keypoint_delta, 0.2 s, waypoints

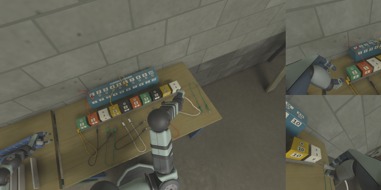R 187 943 477, 15 95 26, 32 -30 90, 2, tips 13 30 105, 13 52 106, 5 38 54, -8 35 48. L -585 835 179, 50 82 29, 50 0 -87, 16, tips 13 -19 104, 12 -59 105, 5 -36 62, -8 -34 55. Base. Camera 1915, -6 89 46, 100 6 0

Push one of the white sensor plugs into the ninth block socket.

R487494525530495500523498493t502508498i501493498m500500500r500500500 L500500500498500504502500496t500500500i500500500m500500500r500500500 B500500500
